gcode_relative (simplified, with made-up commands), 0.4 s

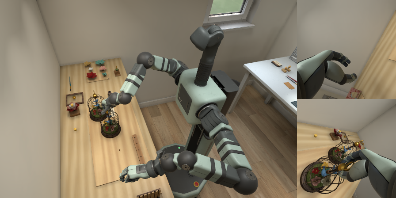R 552 -151 210, -1 -1 -100, 38 -92 0, 18, tips 11 24 104, 20 55 105, 5 54 105, -9 36 47. L 531 331 302, 42 2 -91, -88 27 -40, 32, tips 12 -17 104, 20 -62 105, 6 -62 105, -8 -33 55. Base. Camera 579 656 1113, -24 -66 -71, -95 30 4

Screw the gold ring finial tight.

T1 G91 G1 X-0.1 Y-1.2 Z-0.1 A0.0 B0.0 C0.0 S21.1
T1 M100 (thumb) -0.3 -2.4 0.2
T1 M100 (index) 0.1 3.4 -0.5
T1 M100 (middle) 0.1 1.6 0.4
T2 G91 G1 X-0.3 Y-0.8 Z0.4 A0.0 B0.0 C0.0 S32.4
